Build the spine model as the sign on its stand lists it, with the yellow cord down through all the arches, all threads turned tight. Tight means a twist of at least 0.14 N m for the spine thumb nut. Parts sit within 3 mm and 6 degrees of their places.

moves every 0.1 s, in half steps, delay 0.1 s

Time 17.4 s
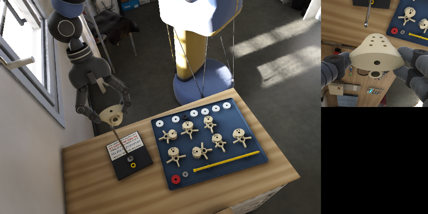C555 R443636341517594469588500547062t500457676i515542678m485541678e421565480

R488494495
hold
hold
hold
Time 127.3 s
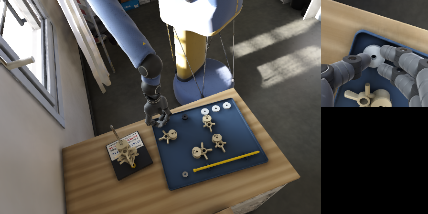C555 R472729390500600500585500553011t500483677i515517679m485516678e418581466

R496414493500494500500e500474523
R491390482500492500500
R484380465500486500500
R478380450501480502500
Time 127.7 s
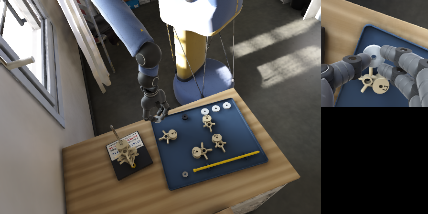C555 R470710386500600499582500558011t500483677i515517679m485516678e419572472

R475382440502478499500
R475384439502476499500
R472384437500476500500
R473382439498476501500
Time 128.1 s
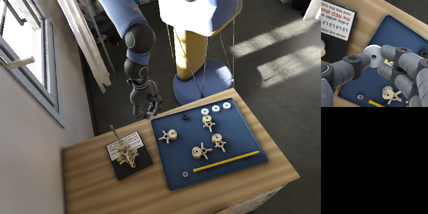C555 R464685373500600500571499571011t500483677i515517679m485516678e427561472

R473382439498476501500
R473384439501474502500
R470390436501474502500
R462398432498476501500
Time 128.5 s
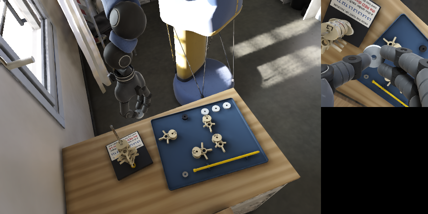C555 R458659359500600501556499583011t500483677i515517679m485516678e441549467

R452424430498476501500
R444452433498478501500
R452476447498484501500
R466492468498492501500
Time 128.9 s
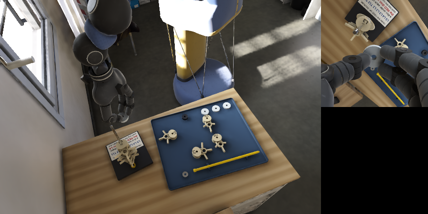C555 R447645344501600500541499591011t500483677i515517679m485516678e455545457

R482496488499496502500
R494494500
R499494504
hold
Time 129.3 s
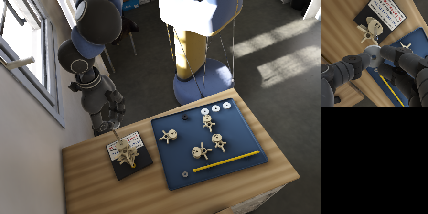C555 R444645341500600500538500592011t500483677i515517679m485516678e456545455

hold
hold
hold
R499498504
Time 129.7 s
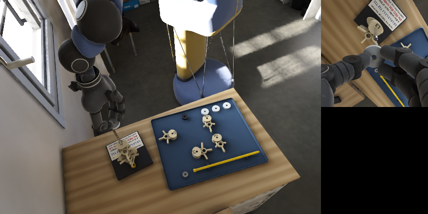C555 R444645341500600500538500592011t500483677i515517679m485516678e456545455

hold
hold
hold
R509496502
R515496500
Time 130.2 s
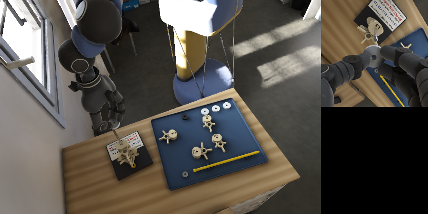C555 R444645341500600500538500592011t500483677i515517679m485516678e456546455

R511496501
hold
hold
hold
R501496502
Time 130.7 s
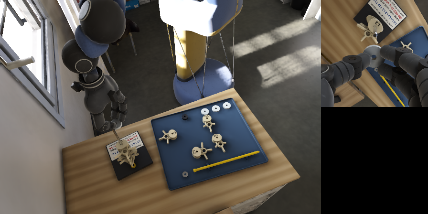C555 R446645340499600500538500592011t500483677i515517679m485516678e456545455

R491500507499500498500
R473508516
R464516518
R471520514499500498500
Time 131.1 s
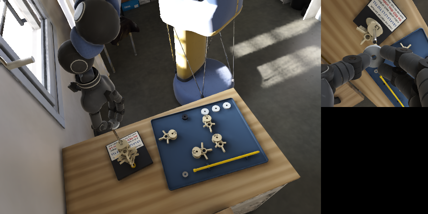C555 R441648342500600500538500592011t500483677i515517679m485516678e453547457

R484520511
R493516506
R499510504
hold
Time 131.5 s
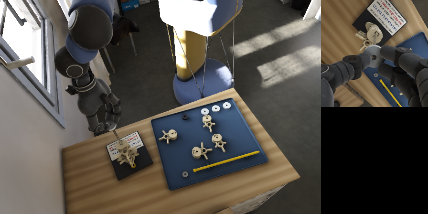C555 R439652343501600500538500592011t500483677i515517679m485516678e450549457

hold
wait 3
R501496504
R501494504
hold
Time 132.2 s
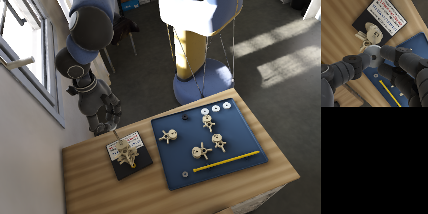C555 R439652343501600500538500592011t500483677i515517679m485516678e450549458

hold
hold
R497504505496500495500
R495512505495500489500
R493516506495500489500
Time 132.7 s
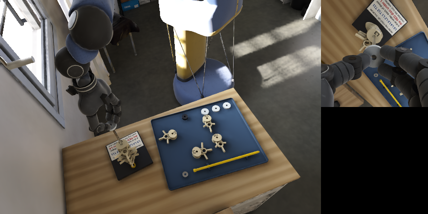C555 R439653344504600499538500592011t500483677i515517679m485516678e446551460

R497516503496500493500
R499510504
R501502504
hold
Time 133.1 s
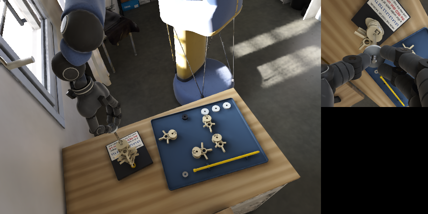C555 R438656344508600496538500592011t500483677i515517678m485516678e442554461

hold
R502516501504500507500
R504540501506500513500
R506566500503500512500
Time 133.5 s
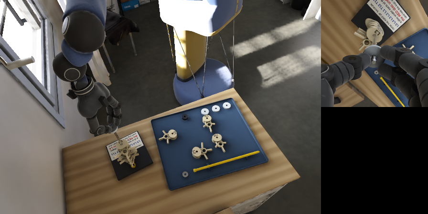C555 R439659343505600498538500592011t500483677i515517678m485516678e444554458

R502578501
R499576502
R499564502500500500500
R501544504
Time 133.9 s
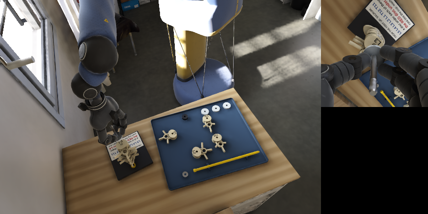C555 R439676343501600500538500592011t500483676i515517678m485516678e440561455

R501526504
R501508504
hold
R501496502
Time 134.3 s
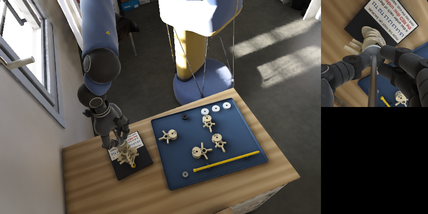C555 R439682343501600500538500592011t500483676i515517678m485516678e439563454

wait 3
Rt500512495i500489496m500490496
Rt500505498i500495498m500496498
Rt500497499i500502499m500503499
Rt500494500i500504500m500505500
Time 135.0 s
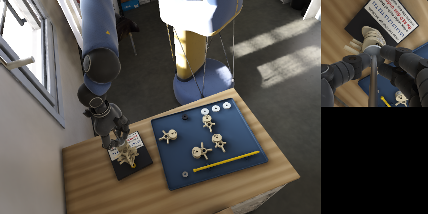C555 R439682343501600500538500592011t500483676i515517678m485516678e439563454

Rt500494500i500505500m500506500
Ri500503500m500503500
R490494507t500492500i500508500m500508500
R471490514t500485500i500515500m500515500
